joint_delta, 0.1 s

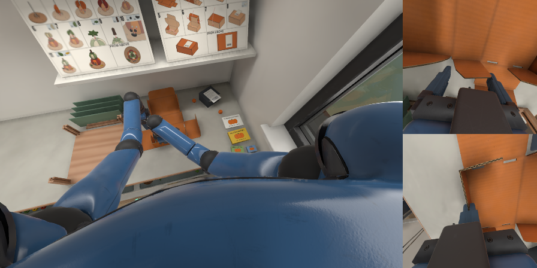R joints -41 26 74 0 -98 -50, 466 119 69, 2 0 -100, 100 3 2, 3. L joints 1 38 51 0 -90 -89, 641 229 58, -2 0 -100, -100 -4 2, 86. Torso joints 725. Base. Camera 88 -17 830, 44 -10 -89, -23 -97 0

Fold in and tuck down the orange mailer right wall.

R501503471507515505497 L502509482501509498500 T499 B500500500
